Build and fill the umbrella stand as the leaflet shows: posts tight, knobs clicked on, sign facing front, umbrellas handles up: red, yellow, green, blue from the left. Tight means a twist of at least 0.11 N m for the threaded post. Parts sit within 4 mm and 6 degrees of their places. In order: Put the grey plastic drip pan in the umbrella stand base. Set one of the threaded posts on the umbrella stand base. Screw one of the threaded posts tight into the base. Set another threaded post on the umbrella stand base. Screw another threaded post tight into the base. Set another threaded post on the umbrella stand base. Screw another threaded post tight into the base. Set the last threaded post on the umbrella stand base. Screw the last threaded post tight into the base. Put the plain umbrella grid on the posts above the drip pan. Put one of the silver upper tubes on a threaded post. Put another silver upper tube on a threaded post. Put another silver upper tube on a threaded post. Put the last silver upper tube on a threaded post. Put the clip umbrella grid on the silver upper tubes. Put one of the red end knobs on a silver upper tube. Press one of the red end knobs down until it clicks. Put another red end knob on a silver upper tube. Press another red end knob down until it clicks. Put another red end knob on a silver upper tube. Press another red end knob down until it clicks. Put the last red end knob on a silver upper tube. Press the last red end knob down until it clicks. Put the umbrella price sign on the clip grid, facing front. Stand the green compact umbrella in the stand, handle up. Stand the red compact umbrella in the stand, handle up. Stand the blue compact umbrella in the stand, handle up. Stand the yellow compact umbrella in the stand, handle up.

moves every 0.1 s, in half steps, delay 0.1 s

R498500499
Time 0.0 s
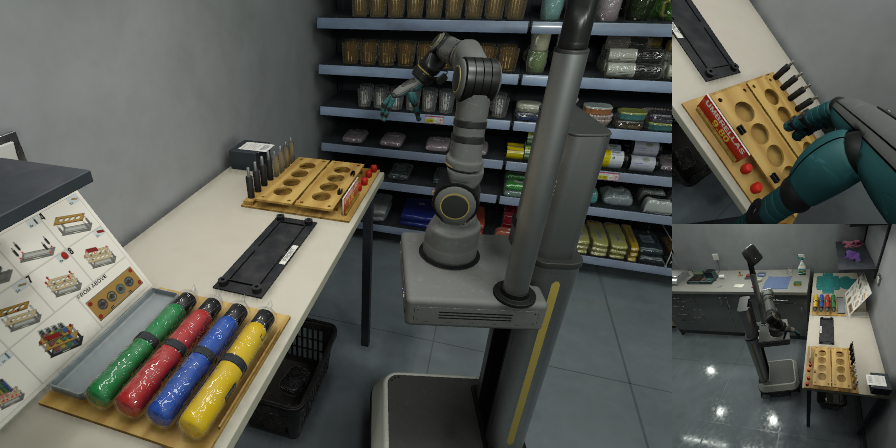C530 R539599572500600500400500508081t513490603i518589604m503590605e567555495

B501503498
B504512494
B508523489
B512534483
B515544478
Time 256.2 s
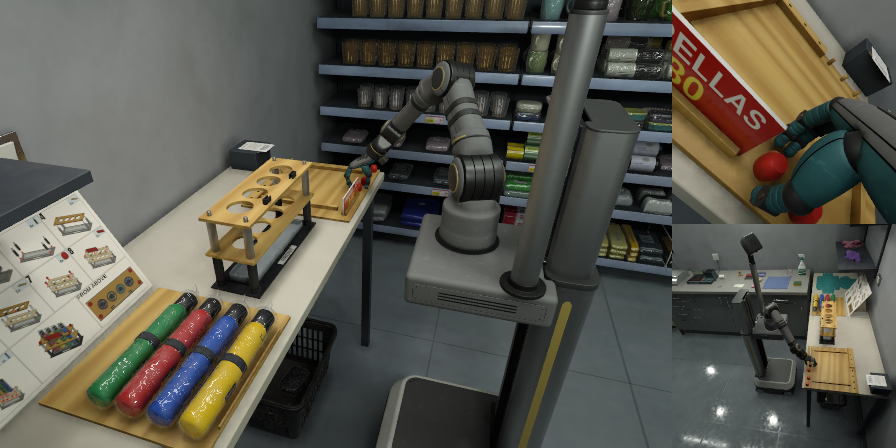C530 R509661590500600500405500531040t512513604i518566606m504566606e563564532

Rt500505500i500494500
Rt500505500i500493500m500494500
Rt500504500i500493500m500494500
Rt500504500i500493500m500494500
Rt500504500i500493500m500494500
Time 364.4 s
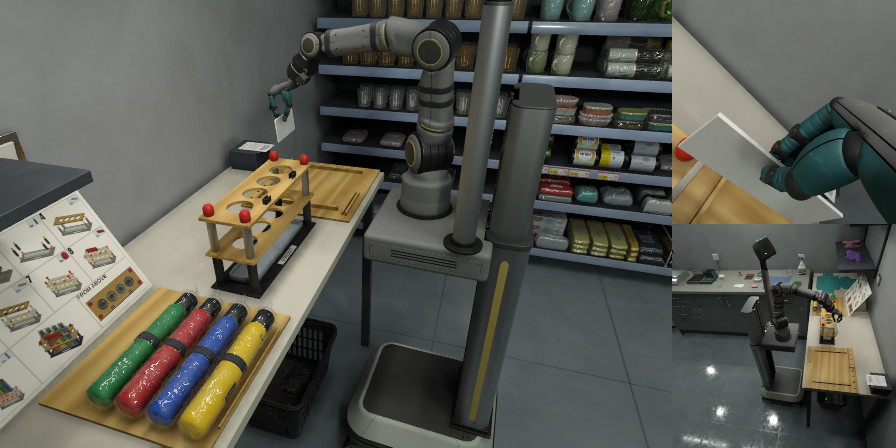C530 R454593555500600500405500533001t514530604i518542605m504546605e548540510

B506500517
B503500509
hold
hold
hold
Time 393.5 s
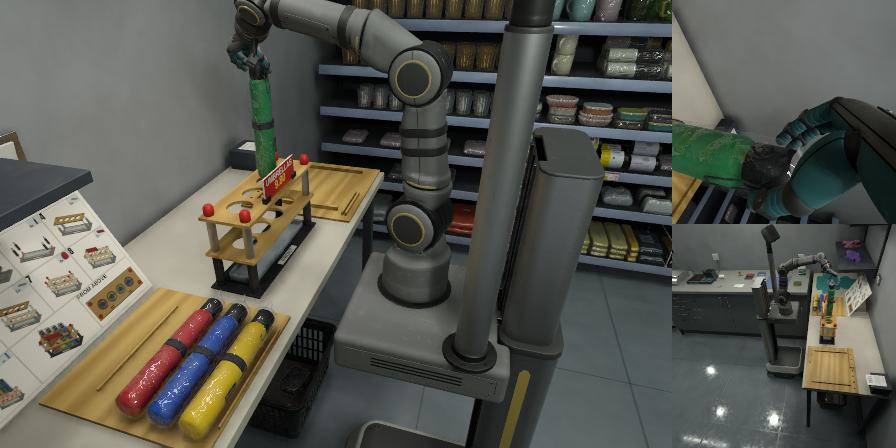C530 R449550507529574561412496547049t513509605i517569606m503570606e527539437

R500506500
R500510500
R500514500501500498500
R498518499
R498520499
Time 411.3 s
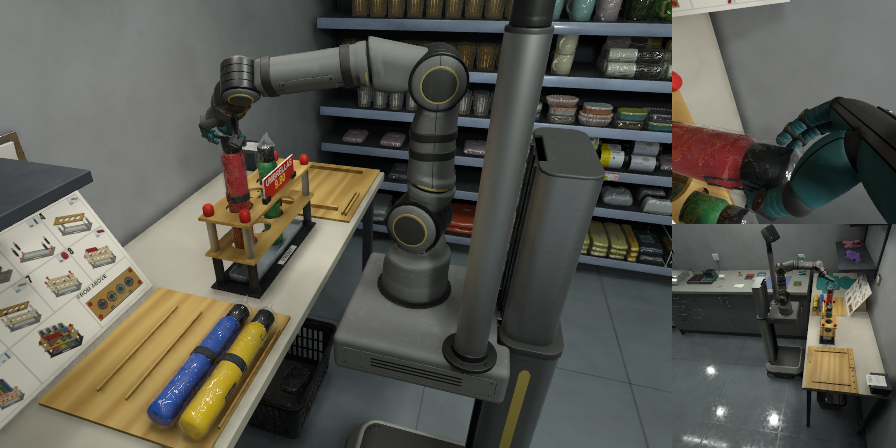C530 R438579473519577561405498532049t513508605i517569605m503569605e532539432

R499546502
R499570502
R499580502
R500576500
R500568500
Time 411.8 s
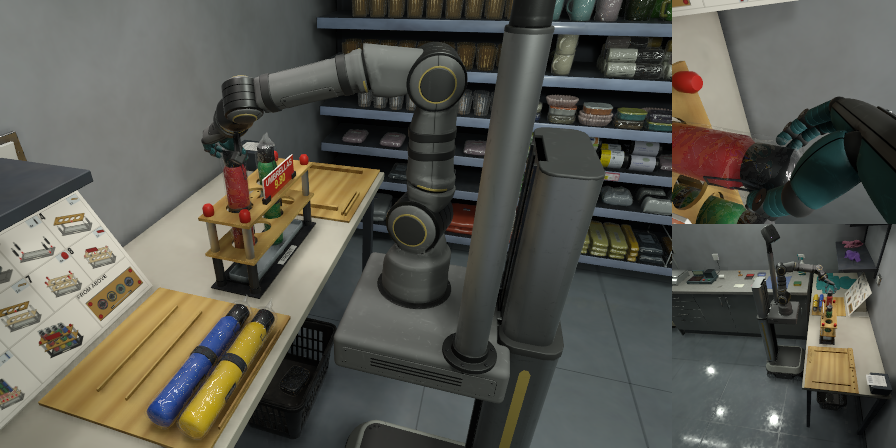C530 R438588473519577561405498532049t513508604i517569605m503570605e532539432

R500554500
R500540500
R500524500
hold
hold
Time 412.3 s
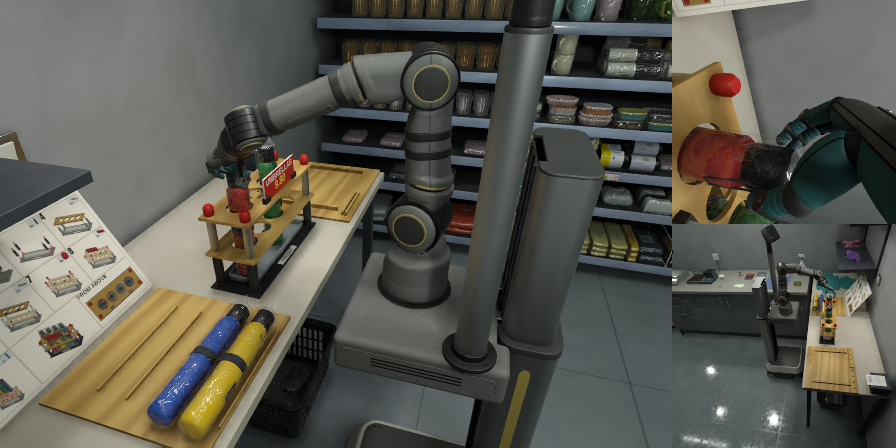C530 R438599473519577561405498532049t512508604i517569605m503570605e529539433

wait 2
R501506504t501509500i500495500m501496500
Rt501500500i501500500m500499500
Rt500499500i500501500m500501500
Rt500499500i500502500m500502500
Rt500499500i500502500m500503500
Rt500498500i500503500m500503500
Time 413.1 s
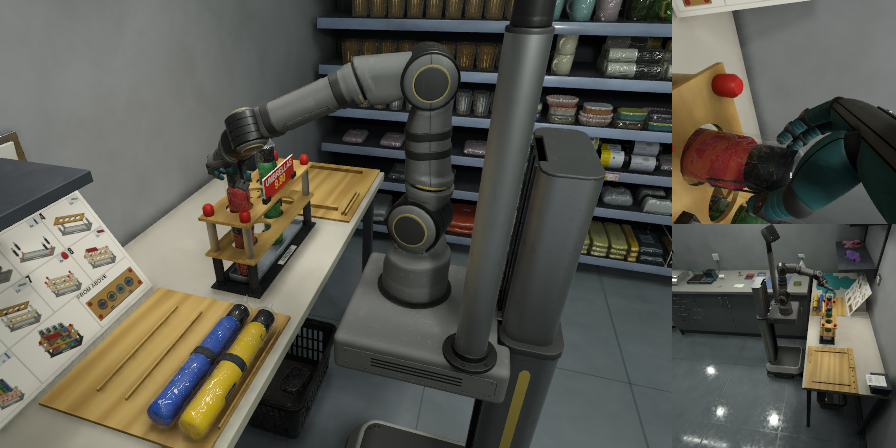C530 R438599473518577561405497532052t511506604i517571605m503571605e529539433

Rt501494500i500506500m500506500
Rt501495500
Rt501497500
hold
R499484502
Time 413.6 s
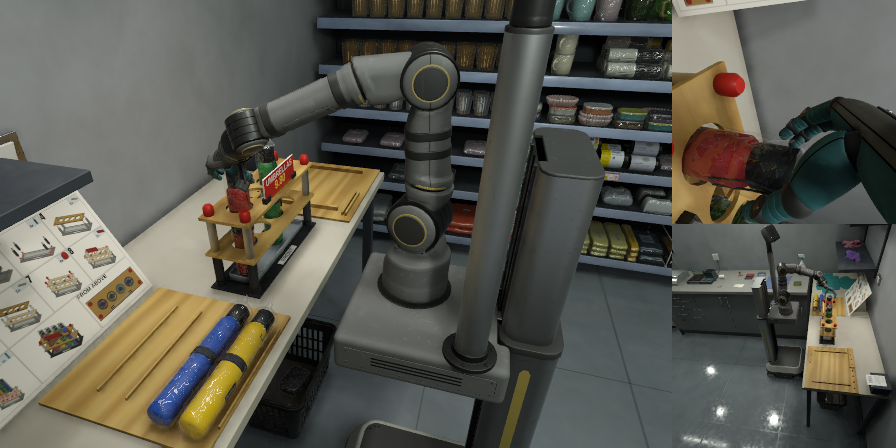C530 R438600473519577561405498532064t512501604i517577605m503578605e529539433

R499456502
R494428490496500499500t500502500i500498500m501499500
R489410470488502499500t501508501i500494501m501497500
R479420439476504496500t500503500i500498500m500499500
R468454404463506492500t500499500i501501500m500499500
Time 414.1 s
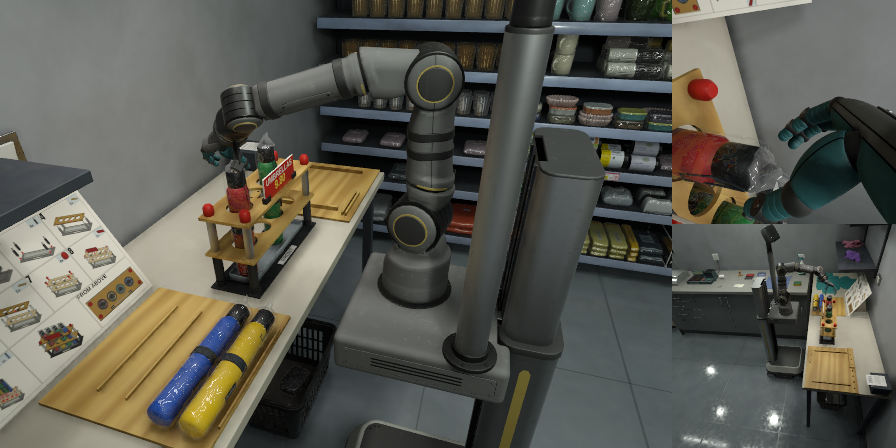C530 R437589471519579558405499533058t513505605i517574606m504576605e531539432

R460502386453506490500t500497500
R459552383447508490500t500498500
R464590395447508490500
R468620409449508490500
R473636422451508489500
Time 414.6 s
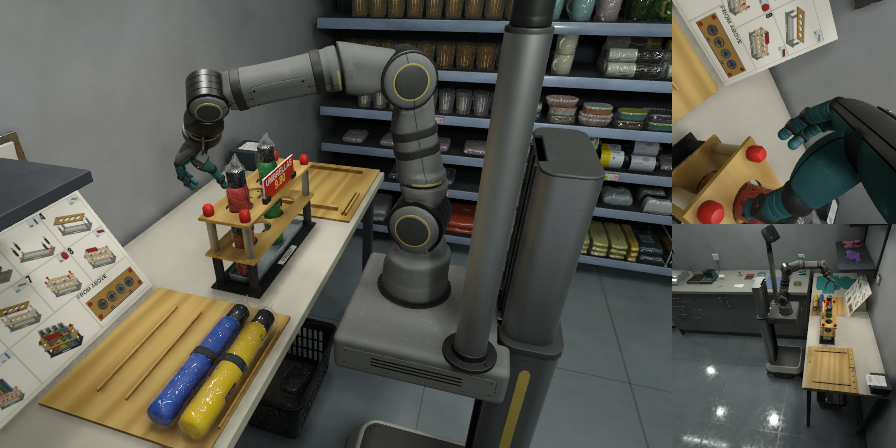C530 R430595448527592529408516535061t513503605i518576605m504576605e521540436

R475644429453506492500
R478644436455506492500
R481644441458506493500
R484640452466506495500
R489632464474504497500
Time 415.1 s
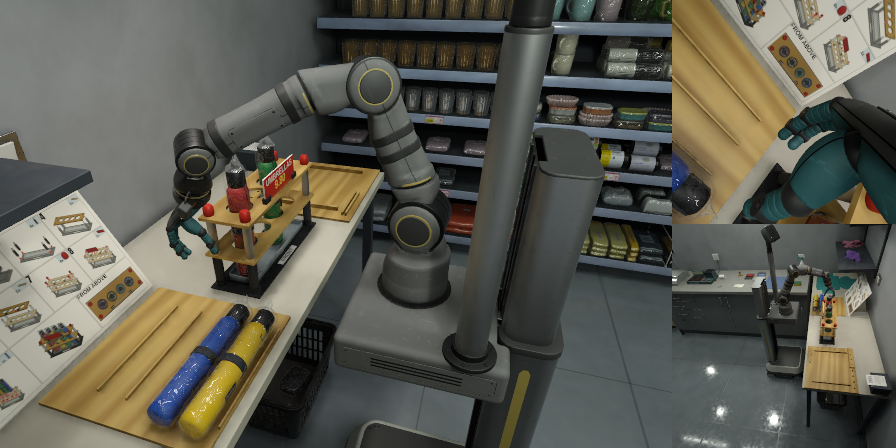C530 R425623433534594498411533531061t513503605i518576605m504576605e507544441

R494620478482504497500
R497602489490502499500e454530519
R499576496
hold
hold
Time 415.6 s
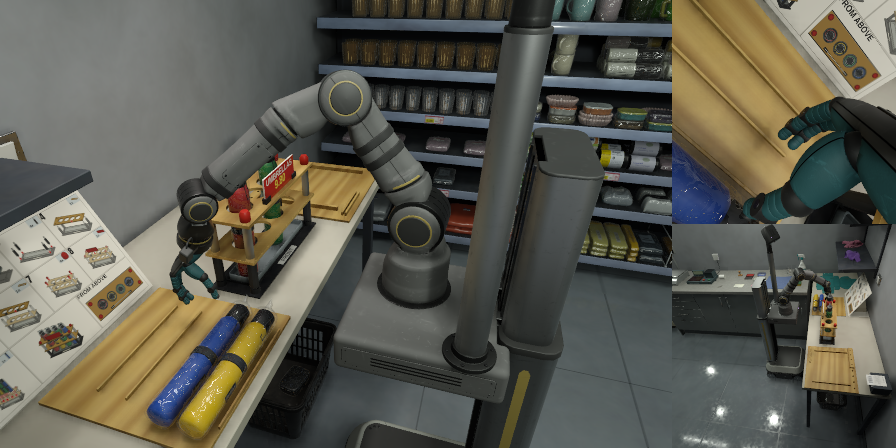C530 R424645428536593488412538530061t513503605i518576605m504576605e496550445

hold
hold
hold
B499500500
B492495500
B481489500
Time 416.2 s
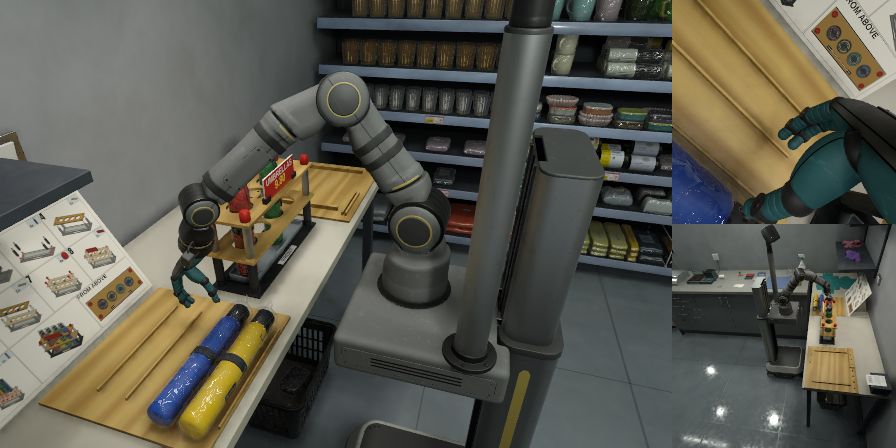C530 R424646428535593488412537529061t513503605i518576605m504576605e496551445

B475485500
B478487500
B488493500
R494504500
hold
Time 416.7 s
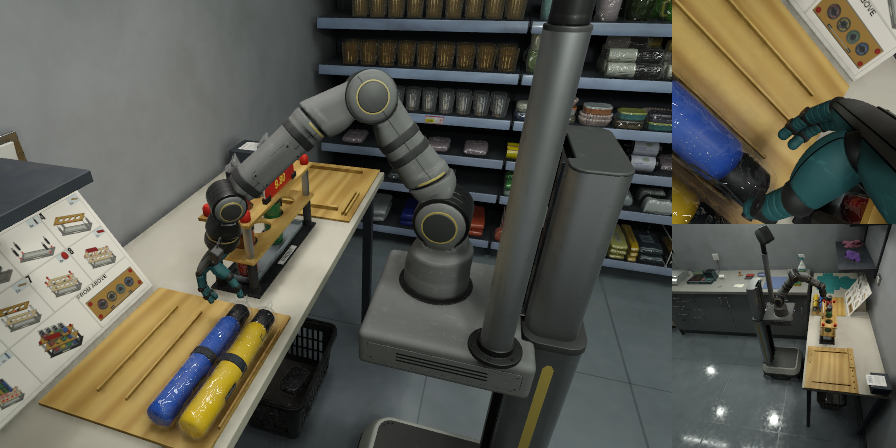C530 R436646431535593488412537529061t513503605i518576605m504576605e507551448

hold
hold
R508516502
R512532501
R516544500
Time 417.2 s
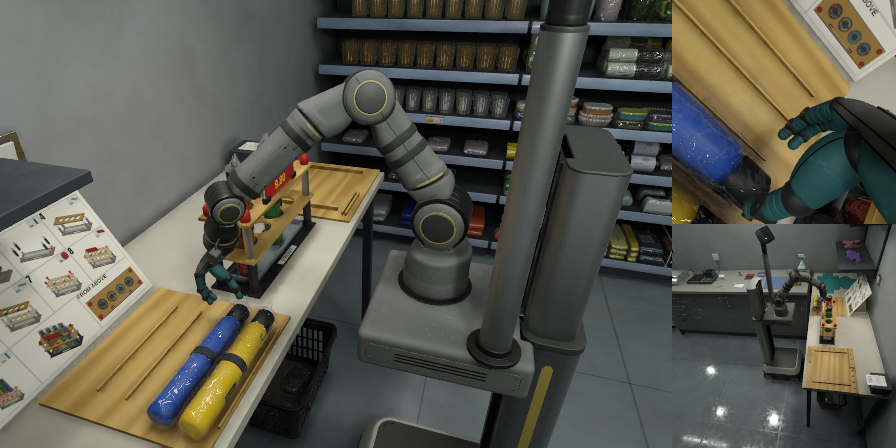C530 R435647431535593488412537529061t513503605i518576605m504576605e506551448

R516546500
R517544498
R515540498
R511528497
hold
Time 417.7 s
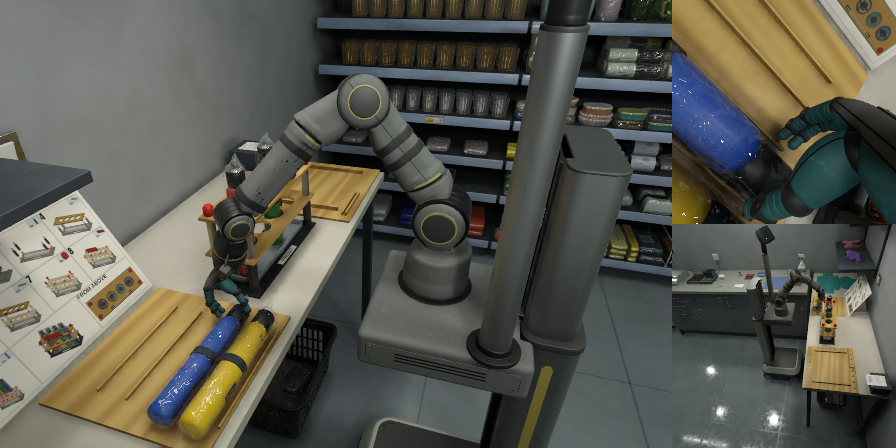C530 R438656430535593488412537530061t513503605i518576605m504576605e504552447

R504506501
Rt500501500i500497500m500497500
Rt500507500i500492500m500492500
Rt500510500i500488500m500488500
Rt500498500i500488500m500488500
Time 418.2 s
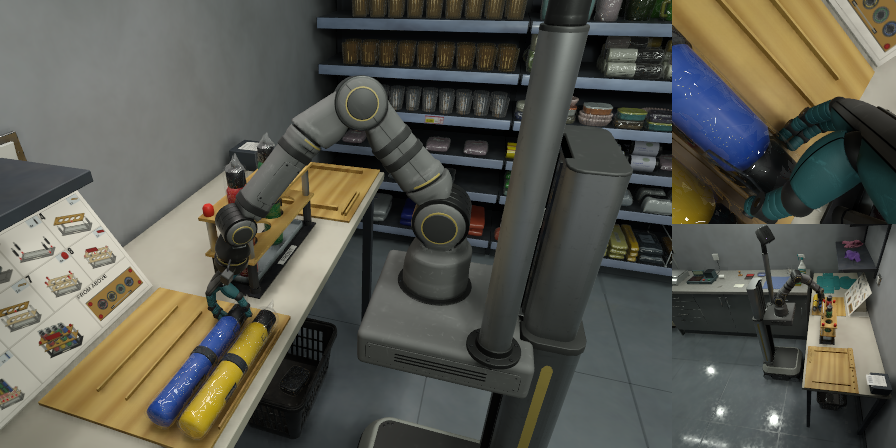C530 R439658430536593488412537529055t513505605i518573605m504573605e503553447

Rt500503500i499499500m500501500
Rt501511500i499498500m500501499
Rt501521498i499496499m500501499
Ri500493499m500497499
Rt501518498i500490499m500494499
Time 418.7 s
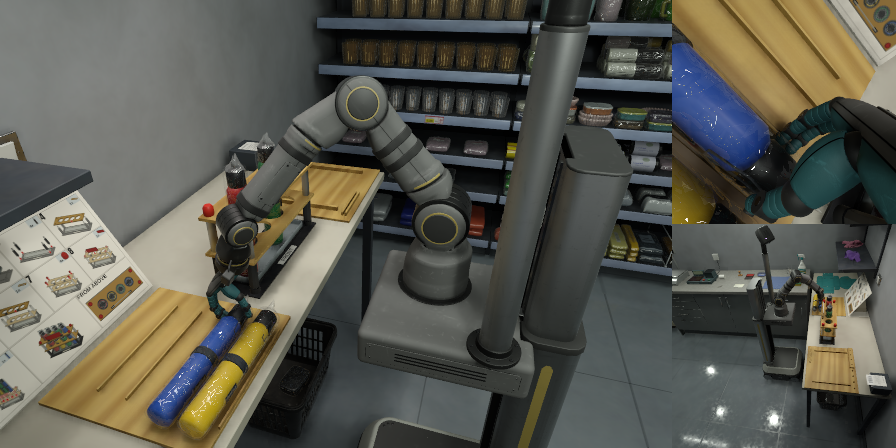C530 R439658430536593488412537529051t513506605i517569606m504570605e503553447

Ri500488499
hold
Ri500489499
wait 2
R500482500502500509500
R502460501506500518500
R504428499509500527500
R506400500510500532500
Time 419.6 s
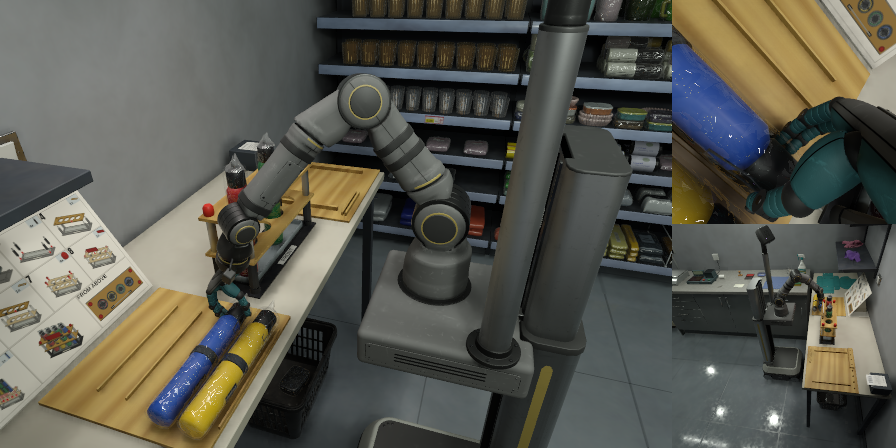C530 R439656430532594489411534530050t513507605i518569605m504570605e506551445

R506378500512500534500
R504366499512500534500
R505362497510500534500
R505362497510500532500
R503370497508500525500
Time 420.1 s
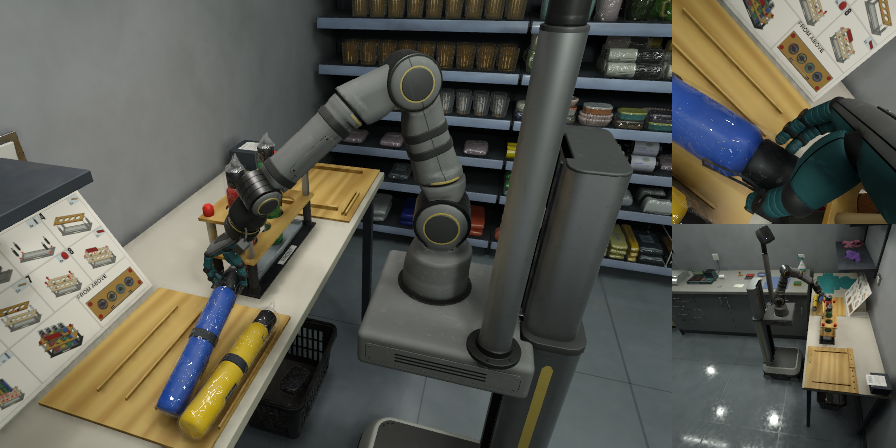C530 R439633430509600497406509532049t513507605i518569605m504569605e525541439

R502380499507500520500
R501396498
R501412498502500507500
R499430498501500502500
R499444498504500499500
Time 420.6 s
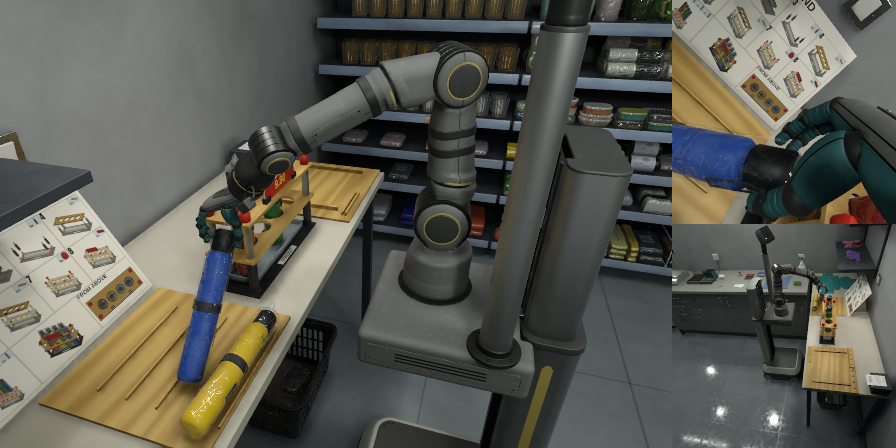C530 R439609429495600502405495532049t513508605i518568606m503569605e540539436

R499460498509500496500
R497470497516502494500
R497470497527502491500
R497462497537502487500
R497444495543502487500
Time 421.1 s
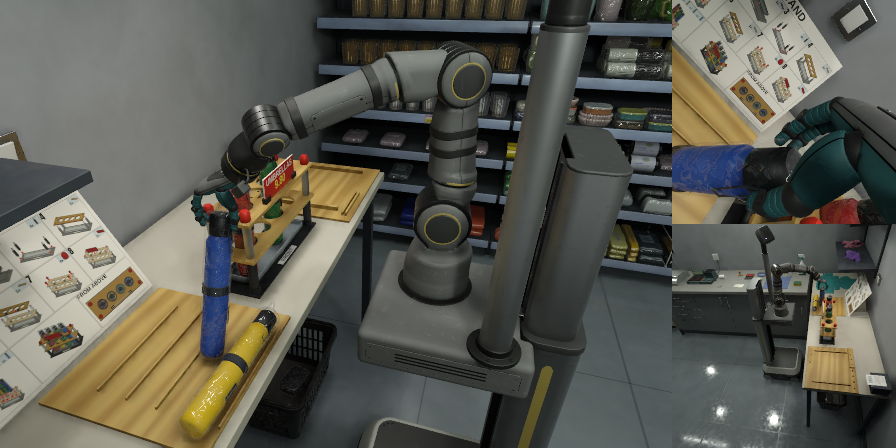C530 R439601429498599511405495532048t513508605i518568606m503569605e540539435

R497422495545504485500
R495396497545504485500
R495376497545504485500
R492362500543502487500
R491356502539502487500
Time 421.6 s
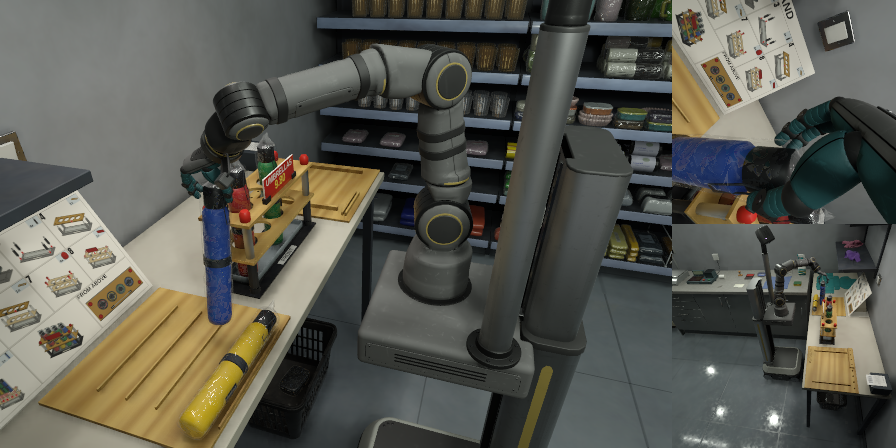C530 R438584428509591541405495532048t513508605i518568606m503569605e532540435

R489354503532502490500
R486358505525502492500
R488372507t499517498i499491499
R490390508507502498500
R494412507
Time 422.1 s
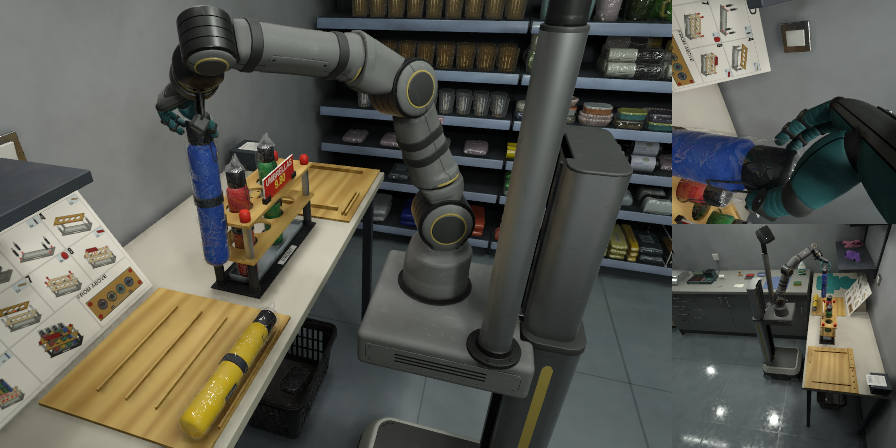C530 R436555429515579559405495531048t513508605i518568606m503570605e518544433

R494434507
R497460505
hold
hold
hold
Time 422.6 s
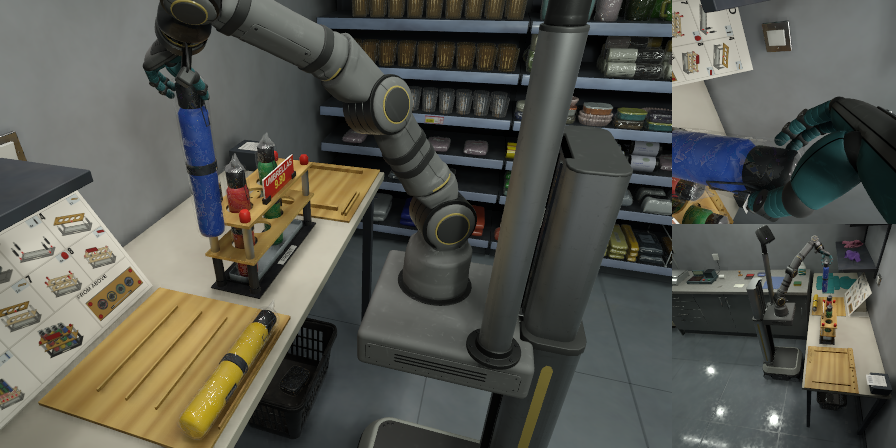C530 R435543429516579559405495532048t512508604i518568606m503570605e510549428

hold
hold
R506496510500504500500
R513492520502506499500
R523488537502510499500
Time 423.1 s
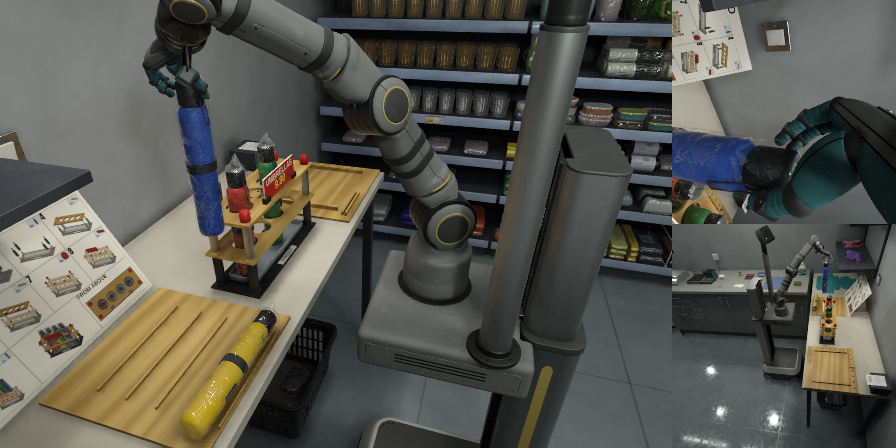C530 R435543430516579559405495532048t512508604i518568606m503570605e510549428

R534482552505514497500t501517498
R547476571505516497500
R558470586505518497500
R567466599505518497500
R569466607503514497500
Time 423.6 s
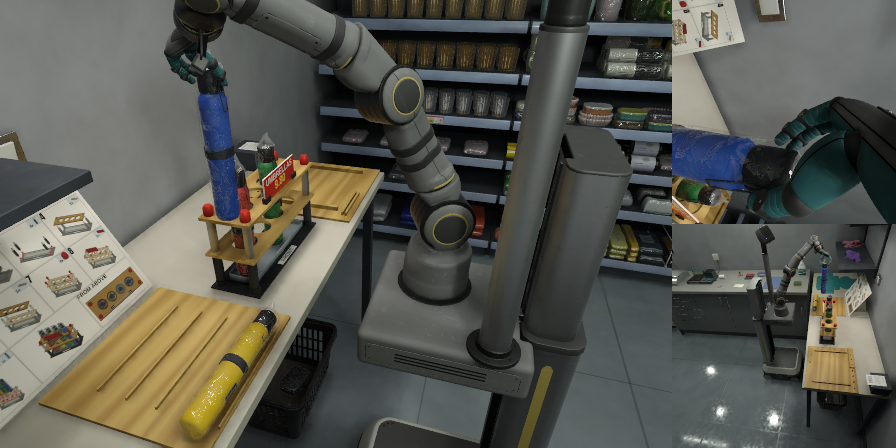C530 R442539440523577560409495541048t512508604i518568606m503570605e516545433

R567468613502510499500
R566472617
R561478622
R556484625500502500500
R551490627
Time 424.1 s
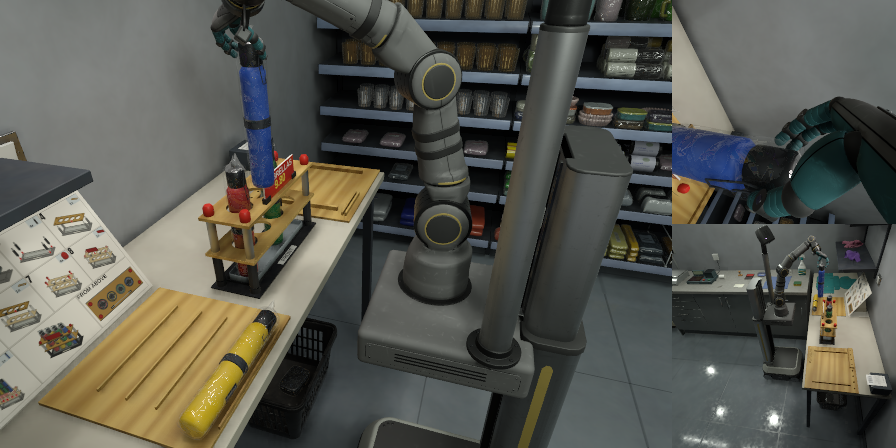C530 R456533463527576559412495547048t513508604i518568606m503570605e531540437

R547494628
R545496628
R539498624
R533498618
R524498610
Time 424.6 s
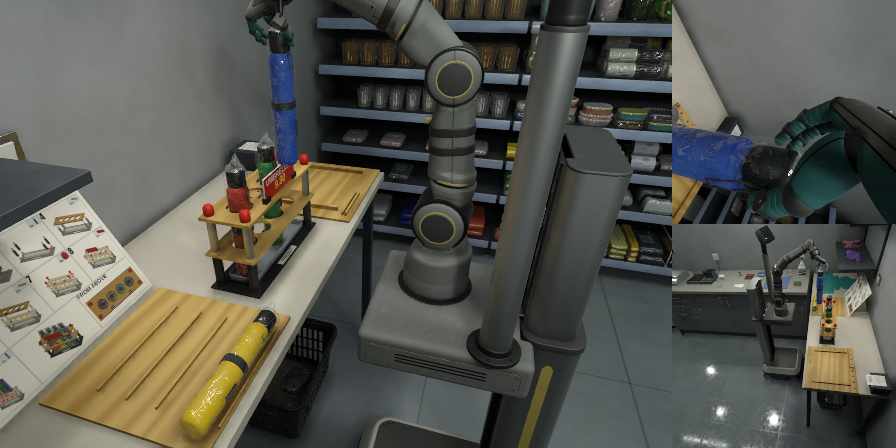C530 R465532488528576559412496547048t513508604i518568606m503570605e541539438

R512498603
R501498596
R485498587
R473498580502500499500
R460498572
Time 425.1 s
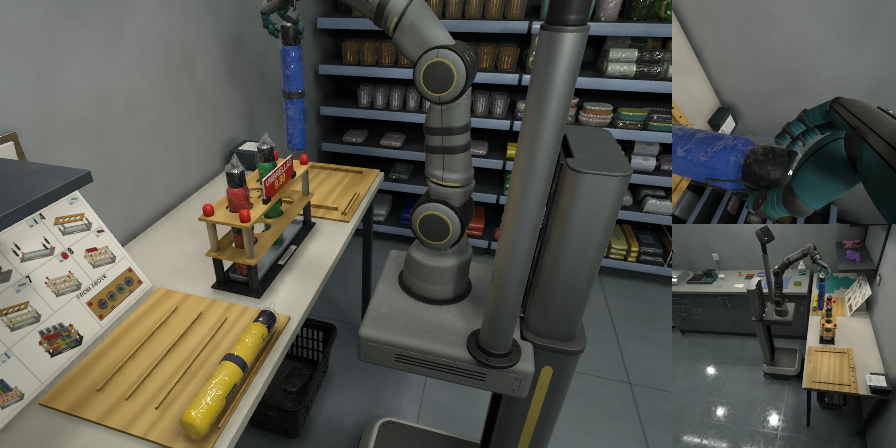C530 R468532509528576559412496547048t513508604i518568606m503570605e537539442

R452500564
R451504553
R454512541
R461522529
R470532519
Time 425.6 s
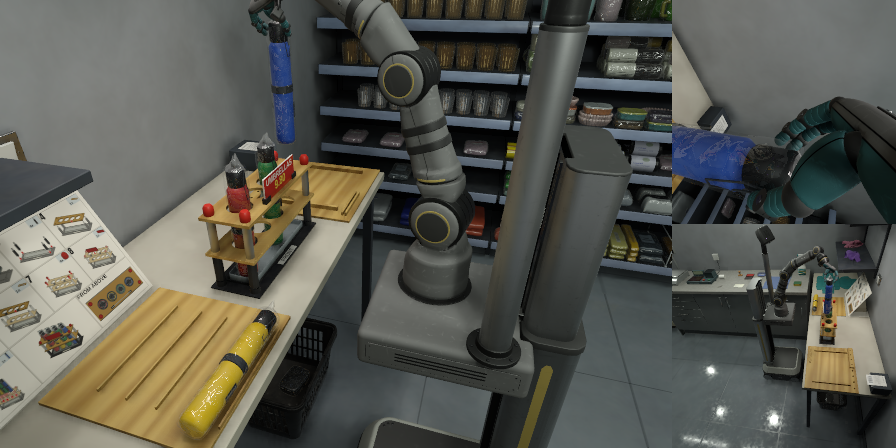C530 R459533522528576559412496547048t513508604i518568606m503570605e524543450

R480546511
R488554505
R496556501
R501554498
R502544499
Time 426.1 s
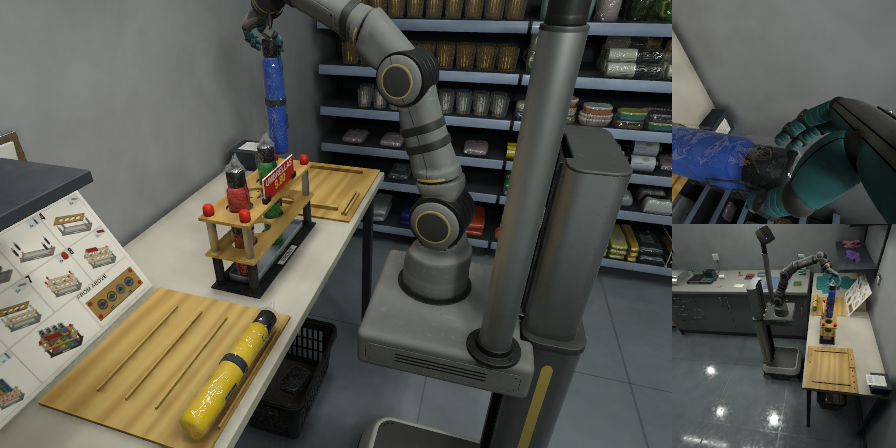C530 R455542524528575560412496547048t513508604i518568606m503570605e525542449

R502534499
hold
hold
R500502500
hold
